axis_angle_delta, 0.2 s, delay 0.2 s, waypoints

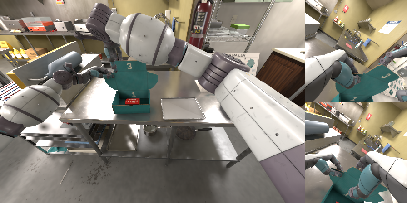R 803 204 292, 12 1 -99, 99 6 12, 67, tips 22 15 154, 30 102 155, 6 102 154. L 845 268 200, 10 -95 -30, -99 -10 0, 0, tips 24 -48 153, 27 -64 155, 6 -66 153. Base. Head 0 42. Camera 201 -1 549, 74 0 -67, 0 -100 0

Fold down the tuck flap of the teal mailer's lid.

right position: -5.1 -0.3 -2.3; rotation: -0.01 -1.00 0.00 5.2; gripper: 5.4; thumb: 0.0 -0.1 0.0; index: 0.0 -0.2 0.0; middle: 0.0 -0.1 0.1
left position: 0.1 0.0 -1.1; rotation: 0.50 0.41 -0.76 1.2; thumb: 0.0 -2.9 -1.3; index: 0.2 2.1 -1.0; middle: 0.0 0.7 -0.4
base: 0.1 0.0 0.0
head: 0.6 -0.1
